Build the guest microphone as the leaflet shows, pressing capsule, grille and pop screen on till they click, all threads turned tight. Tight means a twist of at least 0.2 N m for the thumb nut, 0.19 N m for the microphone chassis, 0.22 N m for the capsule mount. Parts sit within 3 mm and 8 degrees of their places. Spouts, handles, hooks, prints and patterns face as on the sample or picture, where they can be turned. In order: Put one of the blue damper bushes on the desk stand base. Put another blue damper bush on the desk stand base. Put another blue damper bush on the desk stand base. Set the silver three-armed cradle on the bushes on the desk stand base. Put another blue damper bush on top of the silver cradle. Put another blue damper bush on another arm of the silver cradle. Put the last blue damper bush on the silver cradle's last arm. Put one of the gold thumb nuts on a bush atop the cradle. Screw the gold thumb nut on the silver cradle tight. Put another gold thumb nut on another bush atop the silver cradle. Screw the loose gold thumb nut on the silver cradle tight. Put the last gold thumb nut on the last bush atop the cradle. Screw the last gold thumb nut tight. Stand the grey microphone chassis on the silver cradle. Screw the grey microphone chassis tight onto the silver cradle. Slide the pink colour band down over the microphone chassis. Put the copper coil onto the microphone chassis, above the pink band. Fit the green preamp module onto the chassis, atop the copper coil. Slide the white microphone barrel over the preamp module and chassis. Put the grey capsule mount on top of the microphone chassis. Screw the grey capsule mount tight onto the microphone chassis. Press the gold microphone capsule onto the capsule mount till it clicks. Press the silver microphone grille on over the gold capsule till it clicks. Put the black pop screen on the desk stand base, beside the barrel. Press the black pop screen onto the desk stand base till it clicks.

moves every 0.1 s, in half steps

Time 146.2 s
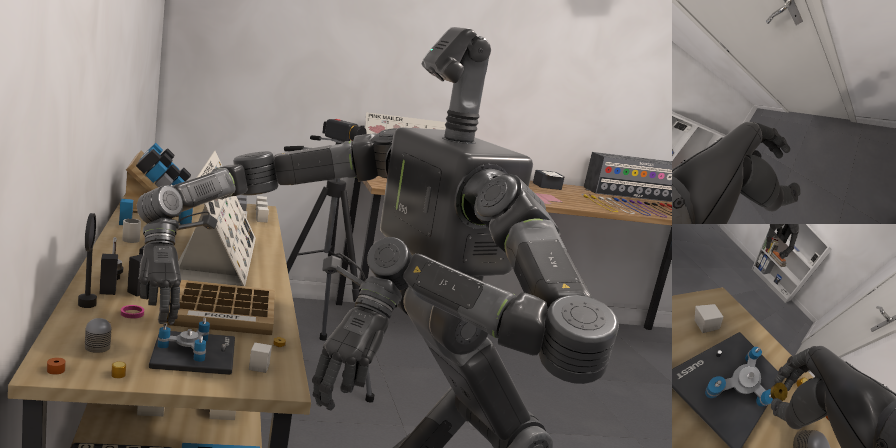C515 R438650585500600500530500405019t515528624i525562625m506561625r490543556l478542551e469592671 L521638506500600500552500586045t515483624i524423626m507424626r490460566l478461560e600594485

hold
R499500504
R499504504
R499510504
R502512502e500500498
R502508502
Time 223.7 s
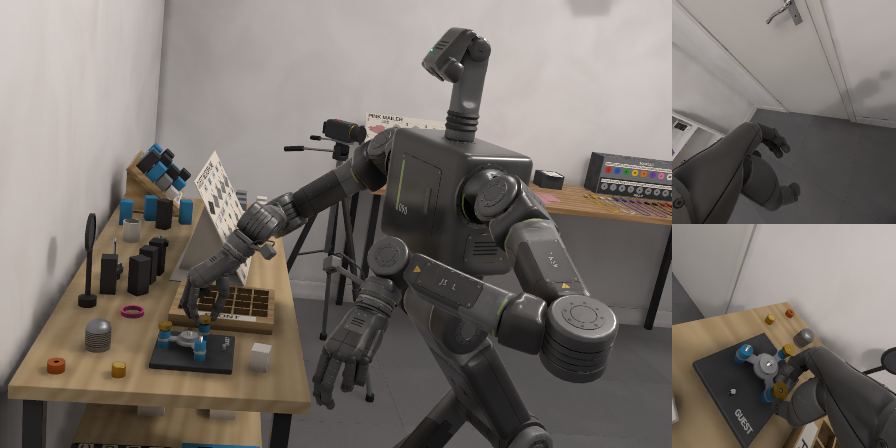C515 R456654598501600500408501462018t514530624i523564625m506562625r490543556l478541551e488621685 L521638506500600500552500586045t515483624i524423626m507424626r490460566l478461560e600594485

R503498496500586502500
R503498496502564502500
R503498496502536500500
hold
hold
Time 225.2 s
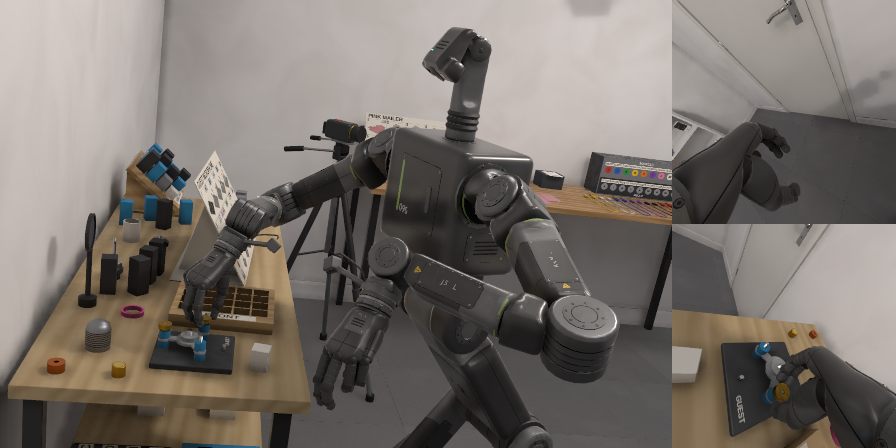C515 R456654598500600501444501417028t514525624i523568625m506568625r490543557l478541552e485614694 L521638506500600500552500586045t515483624i524423626m507424626r490460566l478461560e600594485

R498498502498414500500r500496505l501498504
R496498501500418500500r500498505l501499504
R498498502500418500500r500500504l501499504
R500498502500414500500r500501503l500500503
R500498500498410498500r500500502
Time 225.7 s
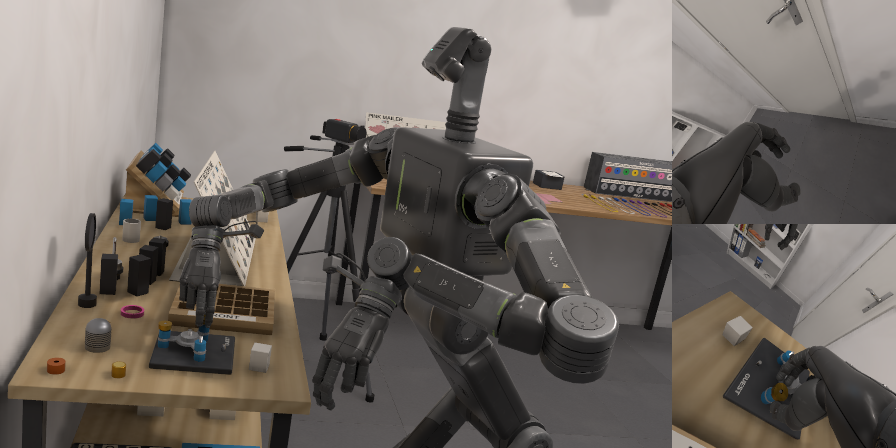C515 R456654598499600501515501401029t515524624i523569625m506569625r490541564l479539558e480606692 L521638506500600500552500586045t515483624i524423626m507424626r490460566l478461560e600594485

R500498500500404498500l500500501
R500498500500400500500r500499501
R502498500500396500500
R502498500500396500500r500500501
R502498500500398500500
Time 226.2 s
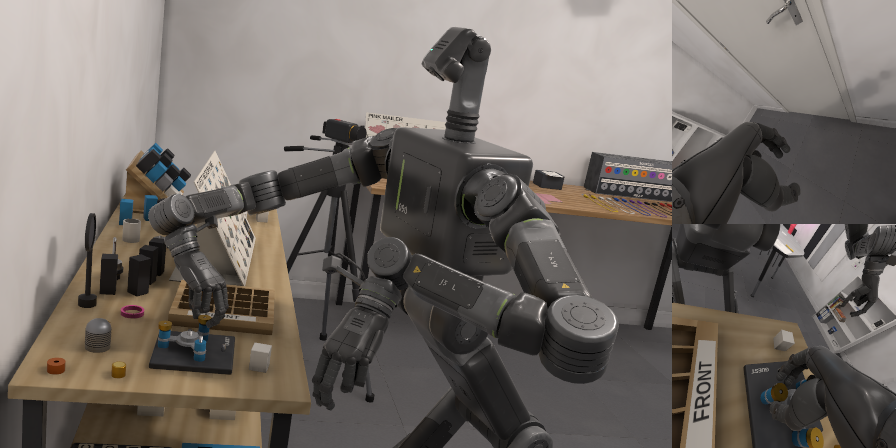C515 R456654598500600500581500442029t515524624i523569625m506569625r490540566l478539559e473603671 L521638506500600500552500586045t515483624i524423626m507424626r490460566l478461560e600594485

R500498502500416500500
R500498502500440500500e492478444
R500500502500466502500
hold
R501498504
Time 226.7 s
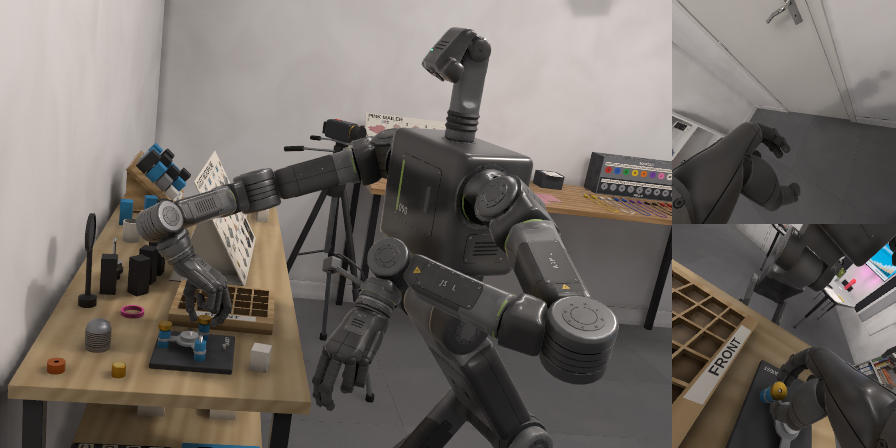C515 R456654597500600500600500495029t515524624i523569625m506569625r490540566l478539559e471599659 L521638505500600500552500586045t515483624i524423626m507424626r490460566l478461560e600594485

hold
hold
R500500502500494500500t500503500i500498500m500497500
R500500502500490500500t500505500i500496500m500495500
R502498502500492500500m500495500
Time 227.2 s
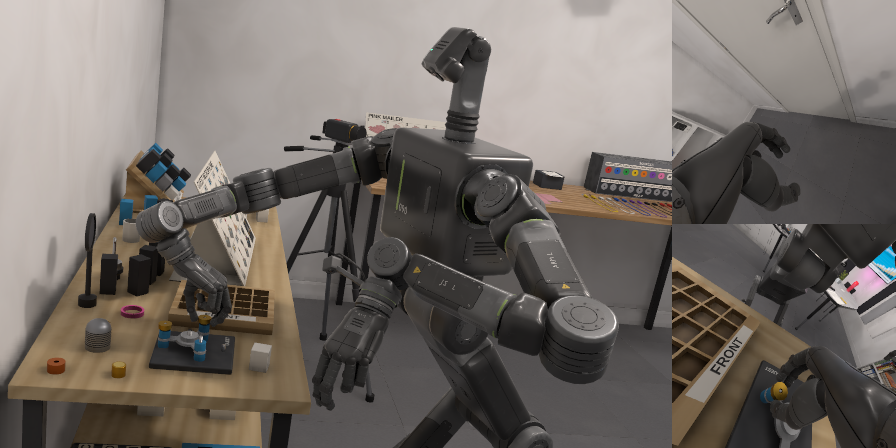C515 R456655598500600500600500498025t515527624i523567625m506566625r490540566l478539559e471599658 L521638506500600500552500586045t515483624i524423626m507424626r490460566l478461560e600594485

Rt500502500i500496500m500495500
R502498502t500499500i500496500
R502498502500502500500t500503499i500499500m500499499
R502498502500520500500t501511497i500498499m500497498r500500498l500500499
R500498502500544500500t502518495i499495498m500494497r500500497l501500497
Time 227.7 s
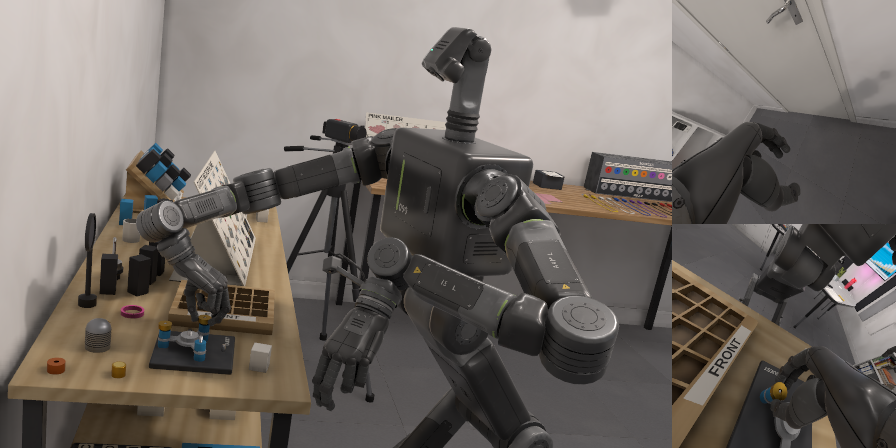C515 R456654597500600500599500490020t514528624i524564625m506562625r490540565l478539559e471600659 L521638505500600500552500586045t515483624i524423626m507424626r490460566l478461560e600594485

R500498502500572500500t502519495i499493498m500493497r500500497
R501498504500594500500t503519494i499492498m500492497r500500497l501501497
R503498505498606500500t503519494r500500497e518522603
R503498505498606500500m499492497r500500497l500500498
R504498503498606500500r500500497l500500498
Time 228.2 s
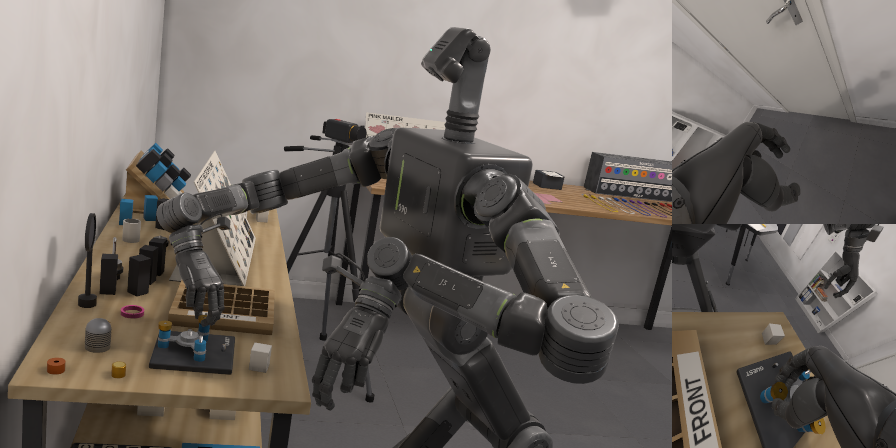C515 R455655598500600501558500419018t514529624i524563625m506562625r490540560l479540554e475605680 L520638506500600500552500586045t515483624i524423626m507424626r490460566l478461560e600594485

R504498503500604500500
R504498501500596500500r500501497l500501498
R504498501498590500500
R506498501498584502500
R506498499500580502500t504519494i498492497r499501499l500501499
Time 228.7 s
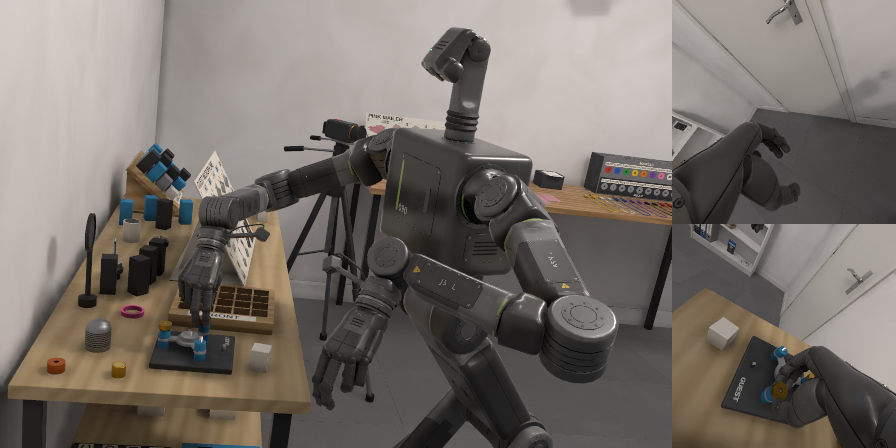C515 R455655598500600500480500402018t514530624i524563625m506562625r490541557l478541552e481607695 L521638506500600500552500586045t515483624i524423626m507424626r490460566l478461560e600594485

R506498499500584500500
R504498499500588500500
R504498499500594500500t505519494r500501499
R505498497500600502500
R505498497500606502500
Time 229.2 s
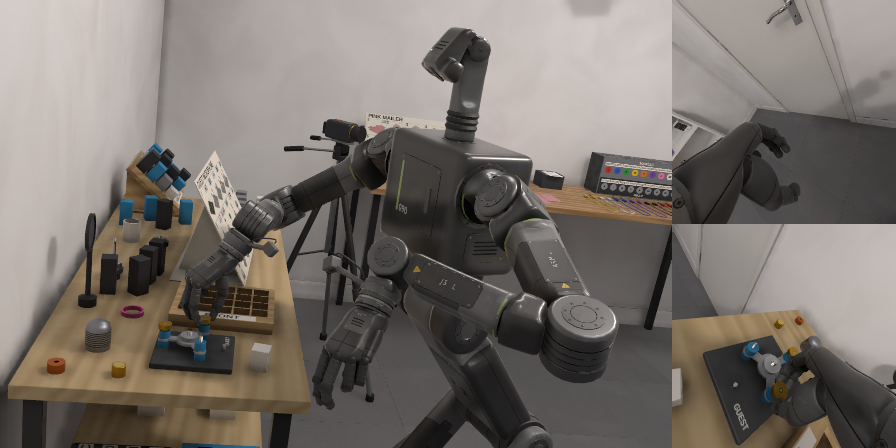C515 R456655598500600500415500448018t514530624i523564625m506562625r490542556l478542551e486616691 L521638506500600500552500586045t515483624i524423626m507424626r490460566l478461560e600594485

R503498496500604500500e512550411
R503498496502588500500
R503498496502564500500
R503498496502536500500
hold
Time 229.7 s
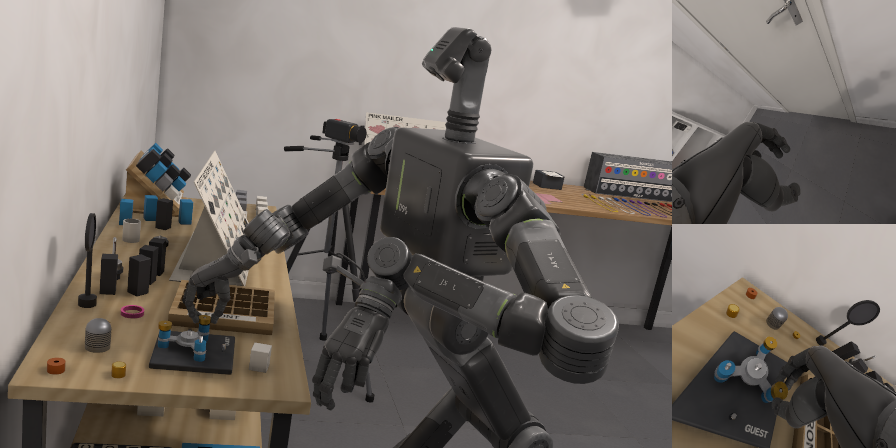C515 R456655598500600500400500504018t514530624i523564625m506562625r490542556l478542551e489625675 L521638506500600500552500586045t515483624i524423626m507424626r490460566l478461560e600594485

hold
R503498496500494500500t503514496i499493498m500494497
R501498496500486500500t501505499i500498499m500498499
R501498496500468500500t500499500i500501500m500501500
R501498496500448500500t500499500i500501500m500501500e489476547
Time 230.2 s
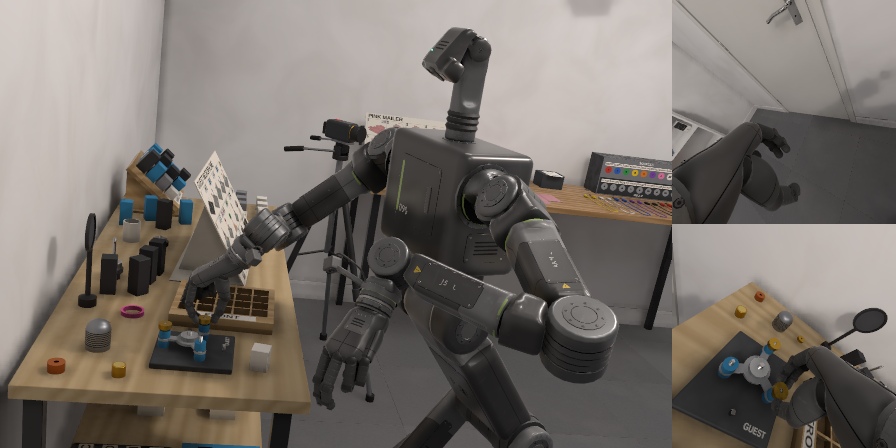C515 R456655598500600500401500489021t514528624i523565625m505564625r490542556l478542551e488624677 L521638506500600500552500586045t515483624i524423626m507424626r490460566l478461560e600594485

R500498498500422500500t500498500i500502500m500502500
R502498500500402500500t500498500i500502500m500502500
R502498502500392500500t500497500i500502500m500502500
R499498504500392500500t500498500i500501500
R497498504498400500500
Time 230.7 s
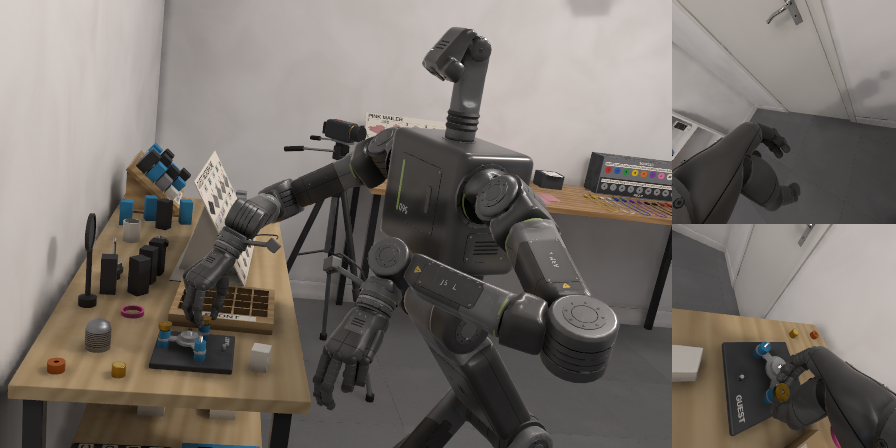C515 R456655598500600501438501422027t514525624i523567625m505567625r490542556l478542551e485613694 L521638506500600500551500586045t515483624i524423626m507424626r490460566l478461560e600594485

R498498502498408500500m500502500r500500503l500499501
R498498502498412500500i500501500m501502500r500499504l501498505
R498498502498414500500t501499500r500500505l500499504
R498500502500412500500r500500504l500499502
R500498500500408500500r500500503l500500502
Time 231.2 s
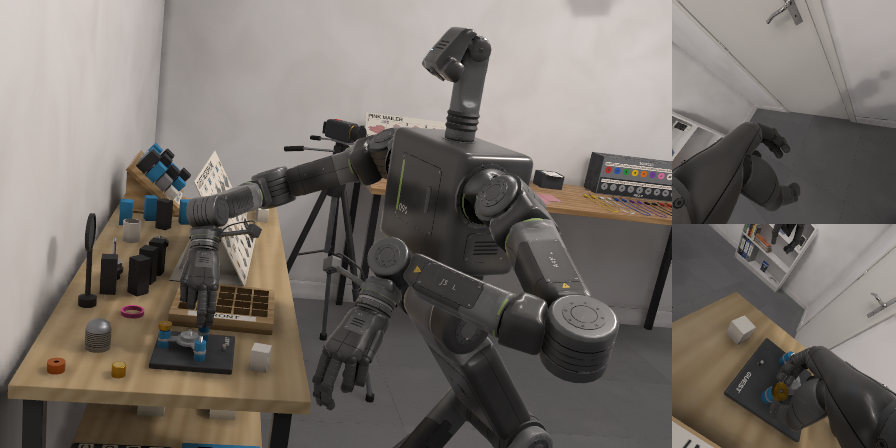C515 R456655598499600501521501402029t515524624i523568625m506569625r490542562l478540555e479605693 L521638506500600500552500586045t515483624i524423626m507424626r490460566l478461560e600594485

R502498500500400498500
R502498500500394498500r500500502
R500498498500390500500l501500502
R500498500500392500500
R502498500500412500500r500499501
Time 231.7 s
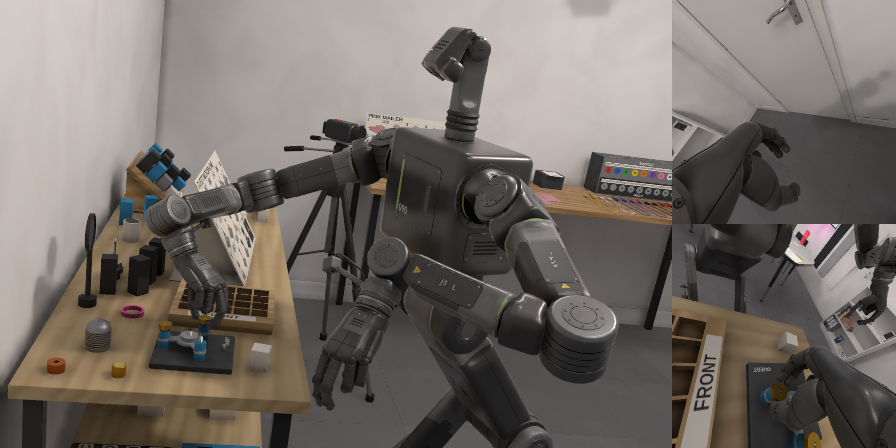C515 R456655598500600500591500458029t515524624i523568625m506569625r490542564l479540558e473602671 L521638506500600500552500586045t515483624i524423626m507424626r490460566l478461560e600594485

R502498502500434500500l500500501
R502498502500464500500r500499501
Rr500499501
hold
R499500504500500502500
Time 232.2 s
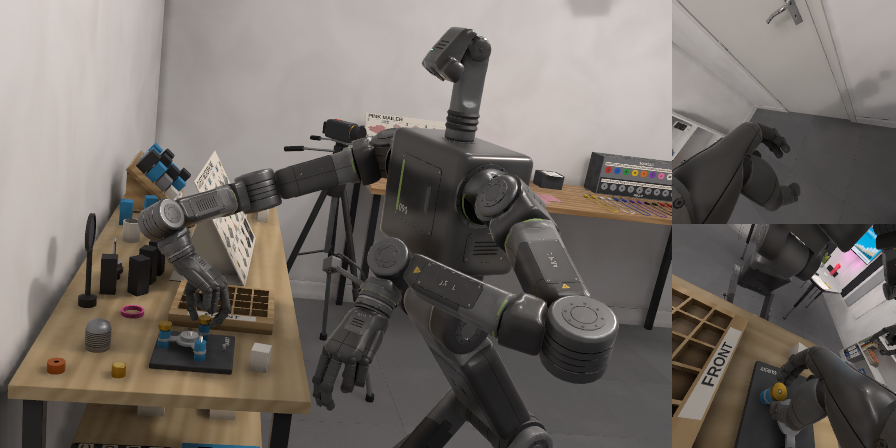C515 R456654597500600500598500479029t515524624i523568625m506569625r490540566l478540559e472600662 L521638506500600500552500586045t515483624i524423626m507424626r490460566l478461560e600594485

hold
R502498502500498500500t500502500i501499500m500497500
R502498502500494500500t500504500i501497500m500495500
R502498502500490500500m500495500
Rt500499500i500497500m500495500e495492493
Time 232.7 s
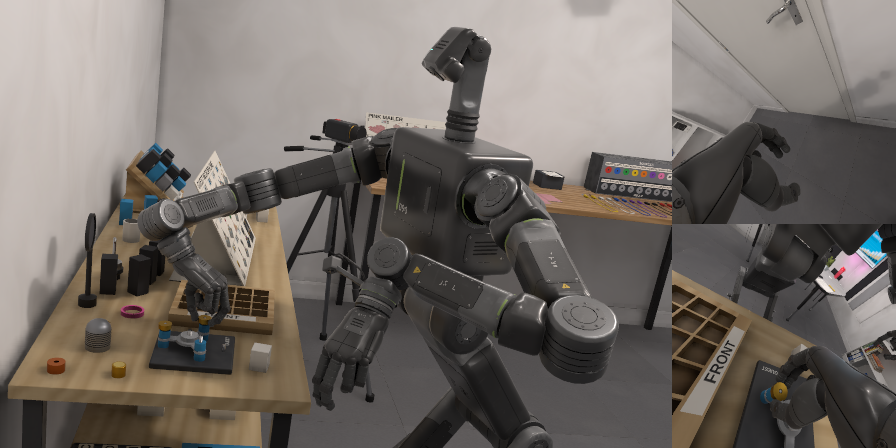C515 R456655598500600500599500484023t515526624i524566625m506564625r490540566l478540559e472600662 L521638506500600500552500586045t515483624i524423626m507424626r490460566l478461560e600594485

R502498502500496500500i500497500
Ri500497501
R500498502500504500500i500499500
R500498502500522500500t500507499i499499499m500497498r500500499
R499498504500544500500t501510498i499498499m500495498r500500497l500500497
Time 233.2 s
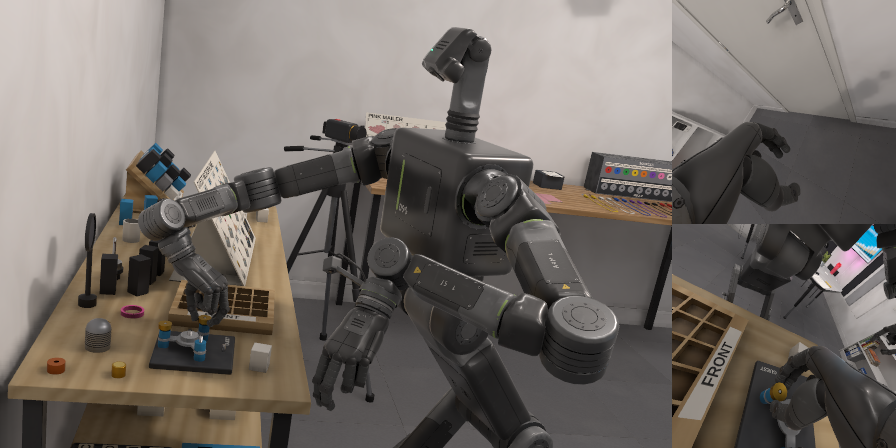C515 R456655597500600500597500475021t515527624i524564625m506562625r490540565l478540559e471600663 L521638505500600500552500586045t515483624i524423626m507424626r490460566l478461560e600594485

R499498504500572500500l501500497
R499498504500594500500t501509498i499496499m500494498r500500497
R501498504498604500500t502511497i499495498m499493497r500500497l501501498e521514600
R501498504498604502500t502512497i499494498m499492497l500500498
R502498502498602502500t502514496i499494498m499491496r500500497l500500498
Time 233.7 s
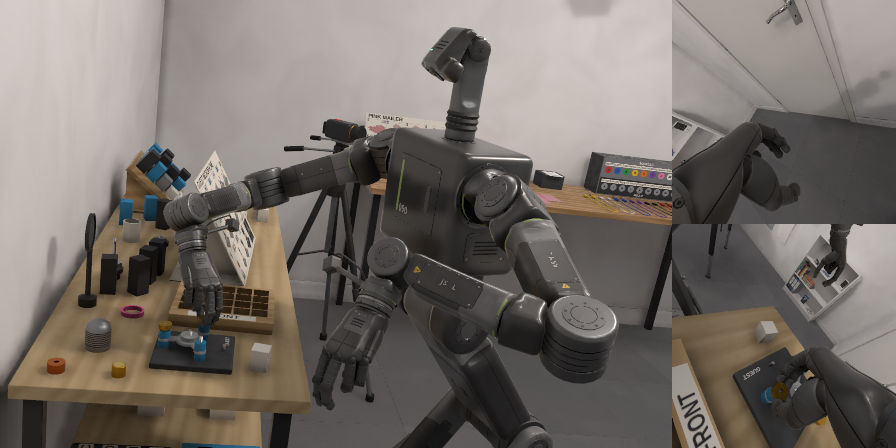C515 R456655598500600501546501411019t514528624i524563625m506562625r490540561l479540555e475604684 L521638506500600500552500586045t515483624i524423626m507424626r490460566l478461560e600594485

R502498502500598500500t503516496i499493498m500490496l500500498
R504498503498592500500t503517495i499492498r500501497l500501498
R504498503498584500500l500501498
R504498501498580500500r500501498l500501498
R504498501500580500500
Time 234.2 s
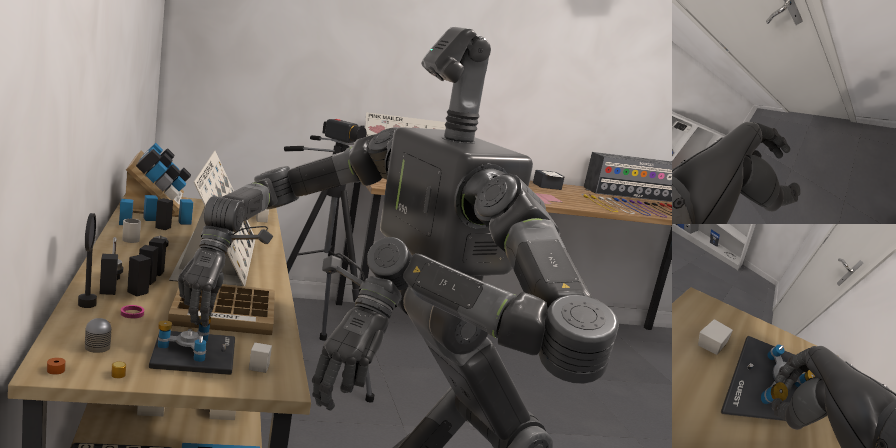C515 R456655598500600500471500404018t514529624i524563625m506562625r490541557l478541551e481605696 L521638506500600500552500586045t515483624i524423626m507424626r490460566l478461560e600594485

R504498501500586500500
R504498499500592500500t504516495r499501499
R504498499500600500500
R504498499502604500500
R504498499502606500500r500502499
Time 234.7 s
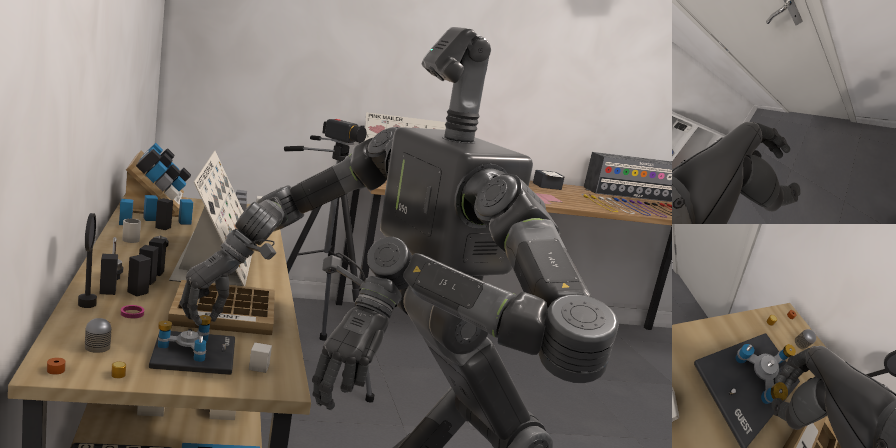C515 R456655598501600500409501459018t514529624i524563625m506562625r490542556l478541551e485616689 L521638506500600500552500586045t515483624i524423626m507424626r490460566l478461560e600594485

R504498499502604502500
R504498499500586502500e510534415
R505498497502562500500
R504498499502534500500
R502498498500514500500
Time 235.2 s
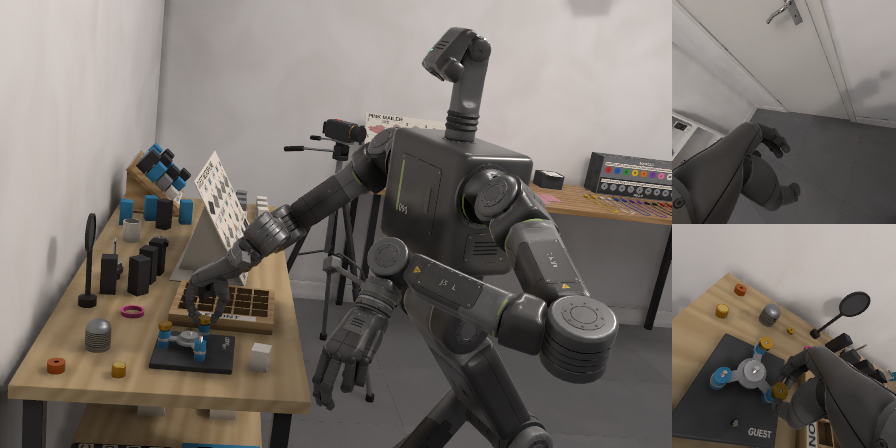C515 R456655598500600500401500515018t514529623i524563625m506562625r490543556l478541551e487624672 L521638506500600500552500586045t515483624i524423626m507424626r490460566l478461560e600594485

hold
hold
R503498496502494500500t504512497i499494498m500492497
R503498496502486500500t501504499i499498499m500497499
R503498496500470500500t500499500i500501500m500501500
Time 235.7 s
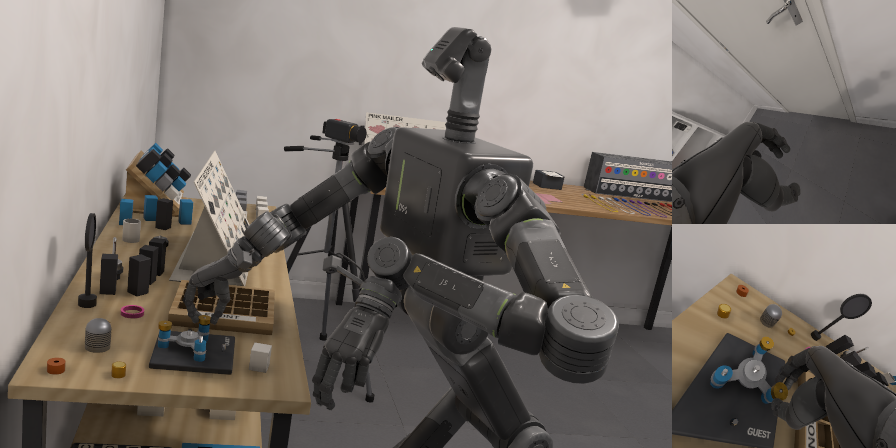C515 R456655598500600500400499510020t514528624i524564625m506563626r490543556l478541551e487624672 L521638506500600500552500586045t515483624i524423626m507424626r490460566l478461560e600594485

R503498496500452498500t500499500i500501500m500501500
R505498497500428498500t500499500i500502500m500501500e487470567
R502500498500408500500t500498500i500503500m500501499
R502498502498398500500t500497500i500503500m500502499
R504498503498398500500
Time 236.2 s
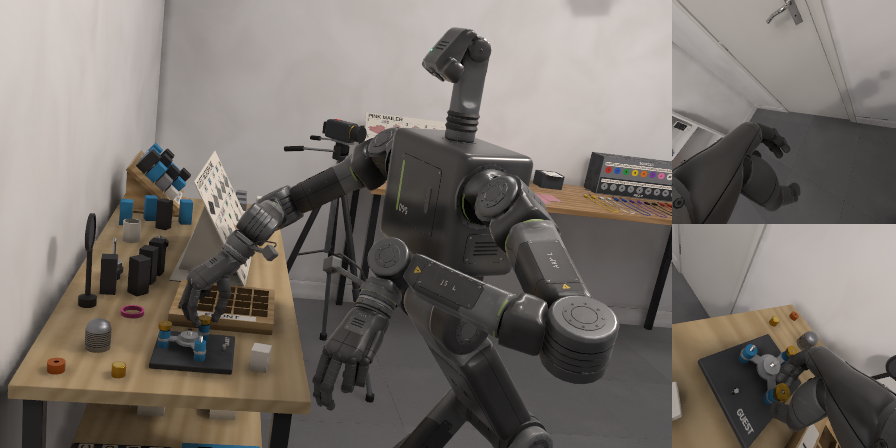C515 R456655597500600501414500449026t514526624i524567625m506566625r490543556l478541551e485616688 L521638506500600500552500586045t515483624i524423626m507424626r490460566l478461560e600594485

R502498502498400500500t500499500
R500498502500406500500t500501500
R497498504500414500500t500501500m500501500r500499501l500499501
R497498504498418500500t501500500i500501500m500502500r500499502l501498503
R498498502498422498500r500498506l501498505
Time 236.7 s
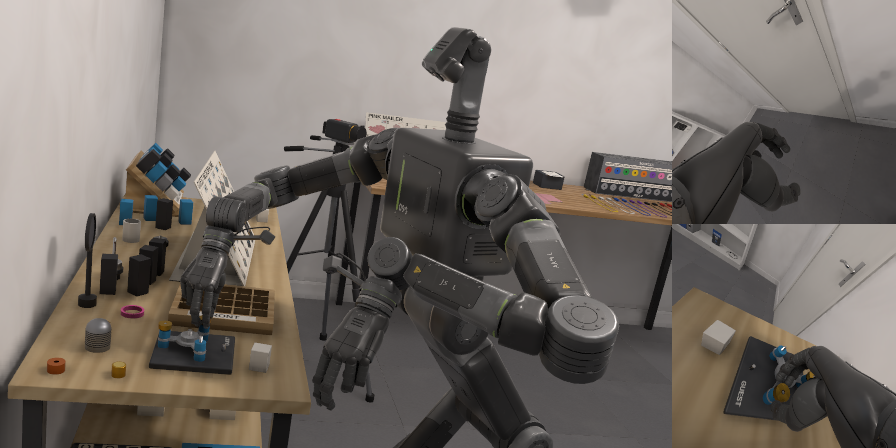C515 R457655598500600501478501402028t514525624i524568625m506568625r490542557l478540552e481605696 L521638506500600500552500586045t515483624i524423626m507424626r490460566l478461560e600594485

R498498502498422500500r500499504
R502500502500416500500r500497504
R502500502500410500500i500501500r500498504l500500502
R500498500500404500500
R500498500500400500500l500500502
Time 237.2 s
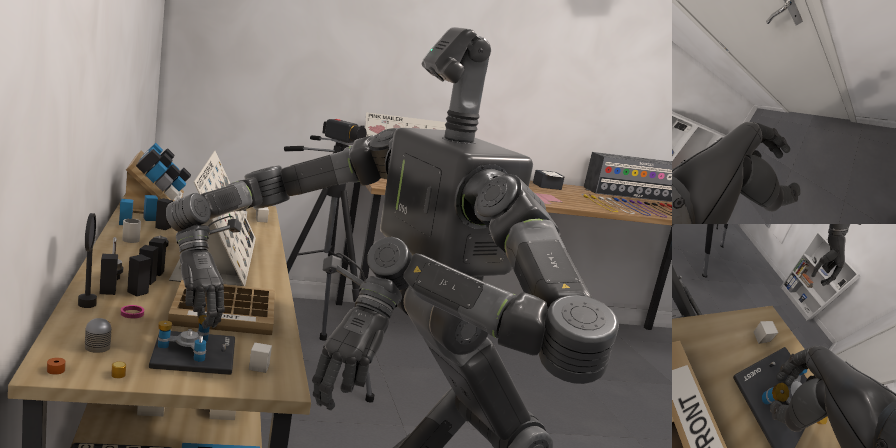C515 R456655598500600500552500415029t515525624i524569625m506569625r490539564l478539557e475603685 L521638506500600500552500586045t515483624i524423626m507424626r490460566l478461560e600594485

R500498500500398500500r500501501
R500498500500400500500r500501501l500500502e479478404
R500496502500418500500r500501501
R500496502500440500500
R501500504502466500500l501500500
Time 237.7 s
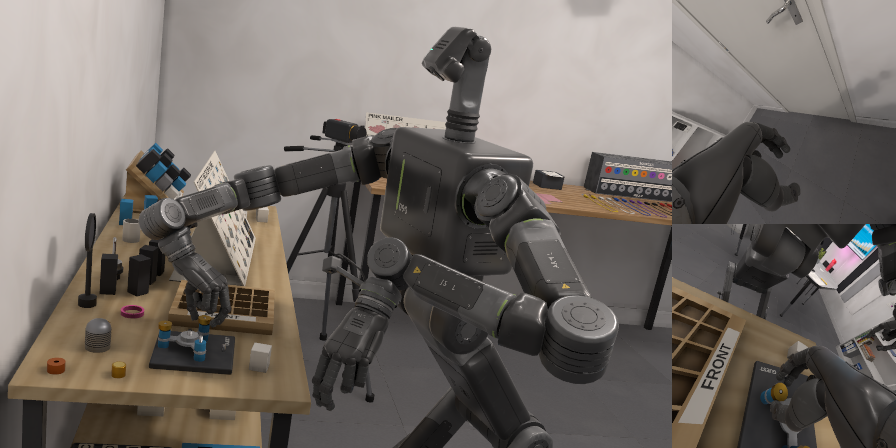C515 R456655598501600500598499478029t515525624i524569625m506569625r490540566l478539560e471599665 L521638505500600500552500586045t515483624i524423626m507424626r490460566l478461560e600594485

hold
hold
hold
R500498502500494500500t500504500i500496500m500495500
R500498500498488500500t500508500i500491500
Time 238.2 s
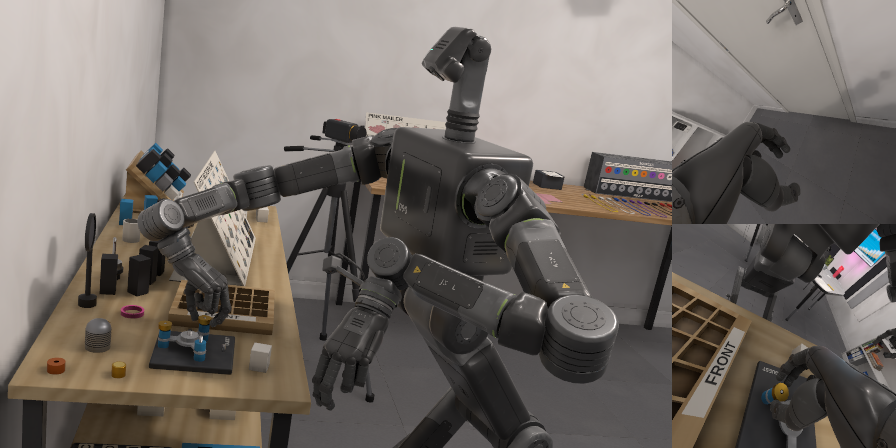C515 R456655598500600500599500483025t515527624i524567625m506566625r490540566l479539559e471599662 L521638506500600500552500586045t515483624i524423626m507424626r490460566l478461560e600594485

Rt500505500i500496500m500495500
R502498502t500497500i500496500m500495500
Rt500504499i499498499m500498499
R502500502500504502500t501515496i498494498m500495497r500500498l500500498
R500500502500522502500t502520494i498493498m500494497r500500497
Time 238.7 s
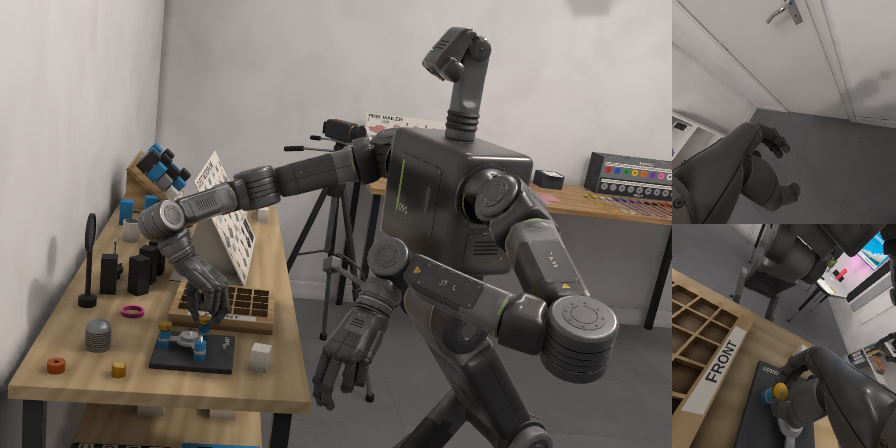C515 R456655598500600500599500485020t515528624i524563625m506563625r490540565l479539559e471599662 L521638506500600500552500586045t515483624i524423626m507424626r490460566l478461560e600594485

R502498502500546500500r500500497l501500497
R502498502500574500500t501518495i499491498m500493498r500500497
R504498503500596500500t501519494i499491497m500492497r500500497l501501498e513514593
R504498503500608500500t502521493i498490497m500491497r500500497l500500498
R504498501498608500500t503524492i498489496m500490496r500500497l500500498
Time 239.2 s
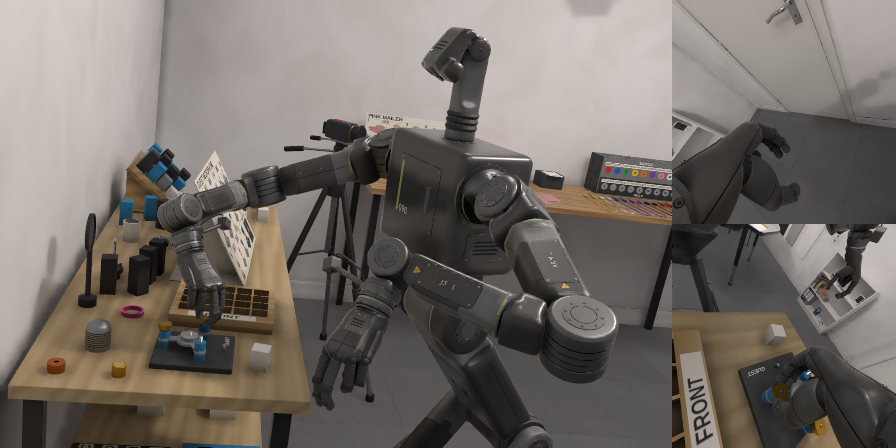C515 R456655598500600501560501420018t513530624i524562625m506563625r490540560l479539555e474602680 L521638506500600500552500586045t515483624i524423626m507424626r490460566l478461560e600594485

R504498501498604500500t504525491i498488496m499489495l500500498
R504498501498600500500t505525491r500501498l500501498
R502498500498592500500i498489496r500501498l500501498
R502498498500584500500
R502498498500580500500
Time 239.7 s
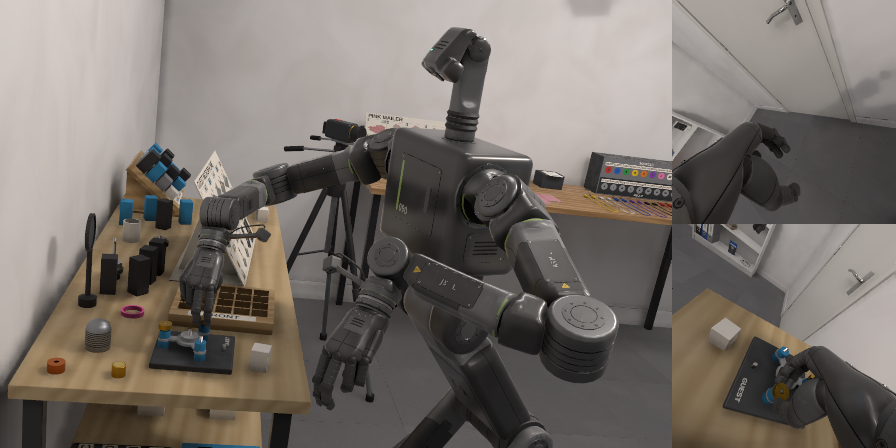C515 R456655598500600500481500402017t513530624i524562625m505563625r491541557l479540552e480603696 L521638506500600500552500586045t515483624i524423626m507424626r490460566l478461560e600594485

R502498498500582500500t506525491r499501499l500501499
R502498498500590500500
R500498498502598502500
R500498500502606502500t508524491r500502499
R500498500502610500500e508552426
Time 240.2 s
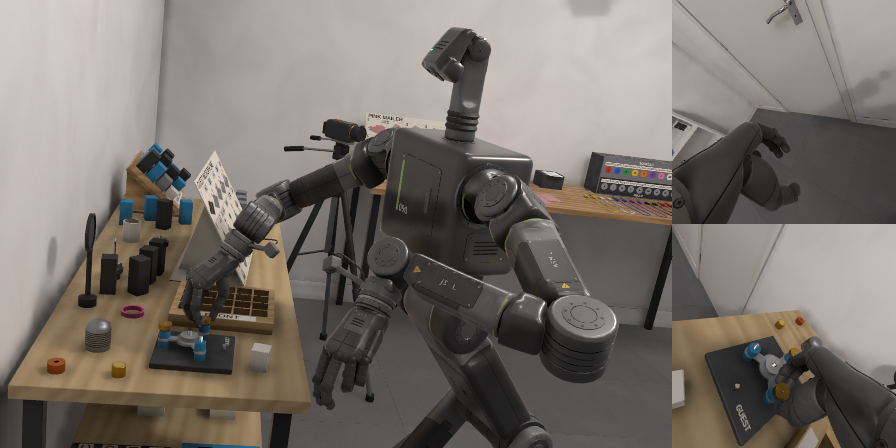C515 R456655598500600500420500440017t511531623i524562625m505563625r490542556l478541551e484613691 L521638506500600500552500586045t515483624i524423626m507424626r490460566l478461560e600594485

R500498502502612500500
R500498502502608500500t510524491i497488496m500488495
R502498502502590500500
R502498502502564500500t513524491
R502498502504536501500
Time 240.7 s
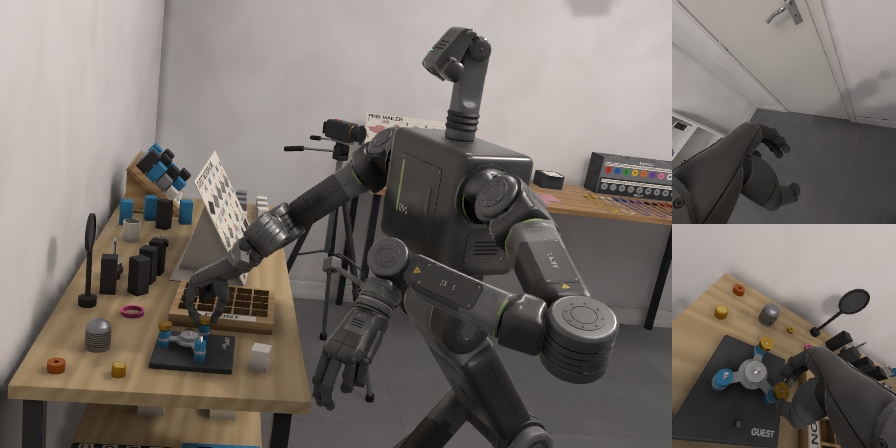C515 R456655597500600499402500520017t508531623i524562625m506564625r490543556l478541551e487623672 L521638505500600500552500586045t515483624i524423626m507424626r490460566l478461560e600594485

Rt515524491m500487494
hold
Rt516524491
Rt513518494i498491497m499490496
R502498502500496500500t504506499i499497499m499496499
R502498500500488500500t499500500i500501500m500501500e492492511
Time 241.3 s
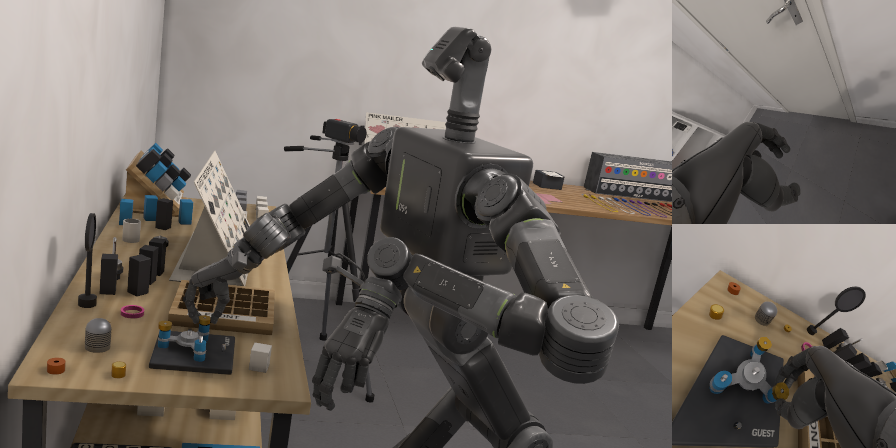C515 R456655598500600500402500520018t508531623i524563625m506565625r490543556l478541551e487624670 L521638506500600500552500586045t515483624i524423626m507424626r490460566l478461560e600594485

R502498500500476500500t500499500i500501500m500501500
R502498500500462498500t501498500i500501500m500502500
R500498502500440500500t501498500i500502500m500502500
R500498502500424500500t500496500i500503500m500503500
R502498502500414500500t500497500e489458577
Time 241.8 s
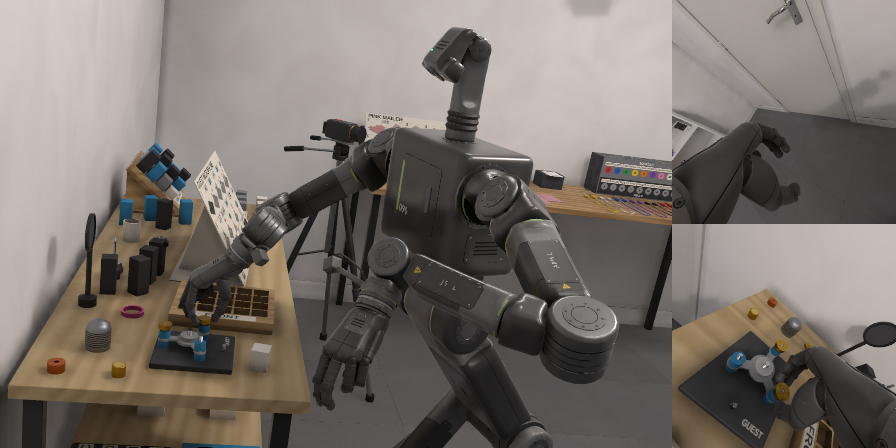C515 R456655597500600501404500471026t508527623i524567625m506569625r490543556l478541551e485619681 L521638506500600500552500586045t515483624i524423626m507424626r490460566l478461560e600594485

R502498502500416500500t501497500r500499501l500499501
R499498504498430500500t504498501i500501500r500499502l501497503
R499498504498448500500t505499501i500501500r500498506l501498505
R500498502498472500500r500499504
Rt503500500r500499507
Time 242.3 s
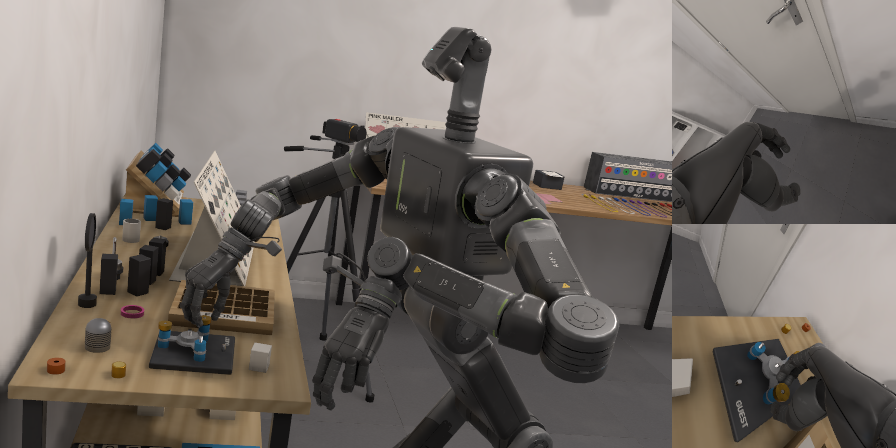C515 R457655597500600500428500431030t513525624i524568625m506569626r490541561l479539556e483611693 L521638506500600500552500586045t515483624i524423626m507424626r490460566l478461560e600594485

Rt502500500l500500502
Rr500499503
Rt501502500i500498500m500497500r500500502l500500503
Rt500504500i500495500m500495500r500500501
Rm500494500
Rt500504500i500495500m500494500
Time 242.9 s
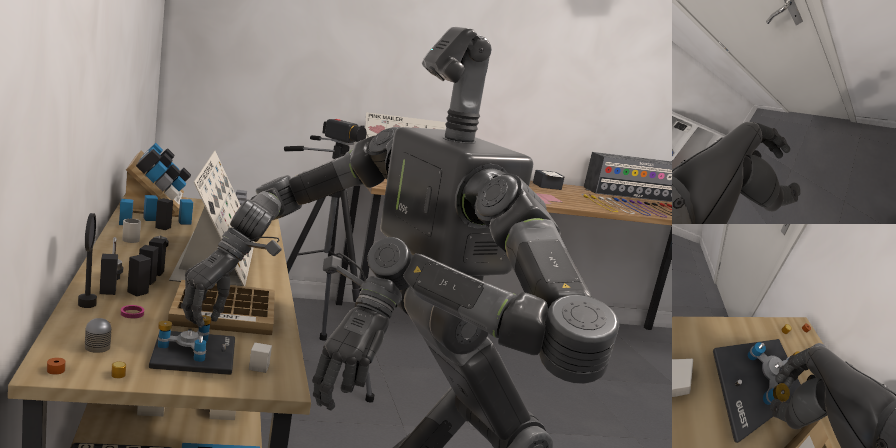C515 R456655597500600500428500431023t515527624i524564625m506566626r490540566l478539559e483611693 L521638506500600500552500586045t515483624i524423626m507424626r490460566l478461560e600594485

Rt500499500i500498500m500499499
Rt501509498i499496499m500494498r500500499l501500499
R500500502t502520494i498492497m499490495r500500497l501500497
Rt502523492i498490496m499488494
Rt501517495i499493498m500490496r500500497l501500497
Rt501518494i499492497m500489496r500500497
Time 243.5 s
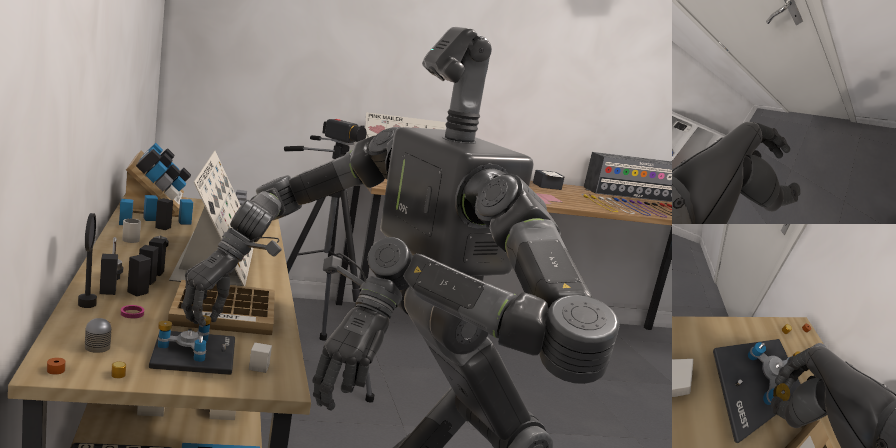C515 R456655597500600500428500431018t516530624i524561625m506564625r490540563l479539556e483611693 L521638506500600500552500586045t515483624i524423626m507424626r490460566l478461560e600594485

Ri499492498r500500497l500500498
Rt500518494r500500497l500500498
hold
Rr500501497l500501498
R498498502500504500500
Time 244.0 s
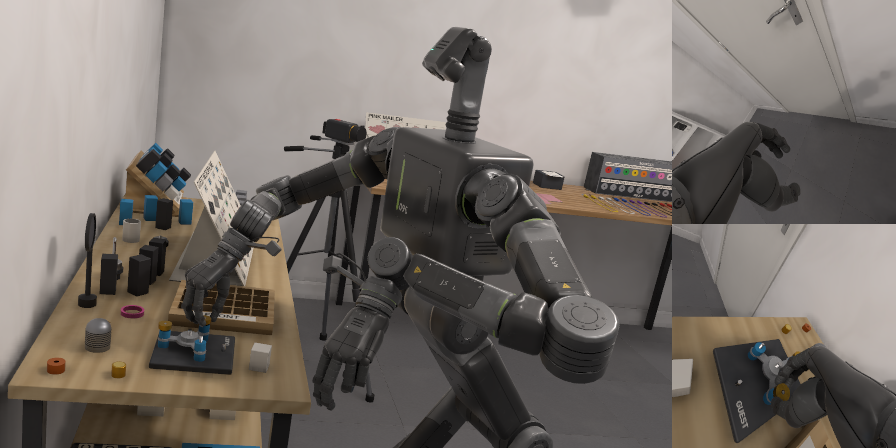C515 R456655597500600500428500431017t516530624i524561625m506564625r491540559l479539553e483611693 L521638506500600500552500586045t515483624i524423626m507424626r490460566l478461560e600594485

R498498502500522500500
R498498502500544500500t500519494r499501498l500501499
R498498502500574500500t501522492i498491497m500487495e503534446
R498498502500594500500t502519493i498493497m500488495l500501499
R497498504502586500500t505522492i498492497m499486494r500502499
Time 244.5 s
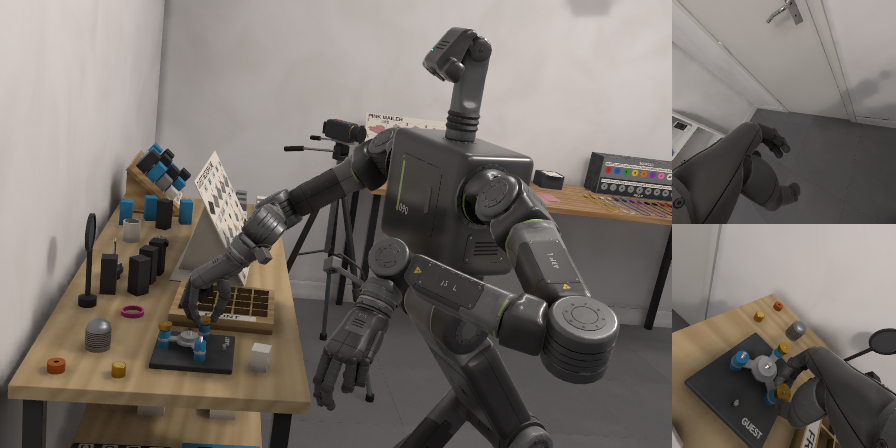C515 R456655597500600499404500472016t510531623i524559624m508565626r490542556l478541551e484618683 L521638505500600500551500586045t515483624i524423626m507424626r490460566l478461560e600594485

R497498506502566500500t509524491m498484493
R497498508502536500500t511525491i499493498m498482492
R499498510500516500500t513525491m498481492
Rt514525491
hold
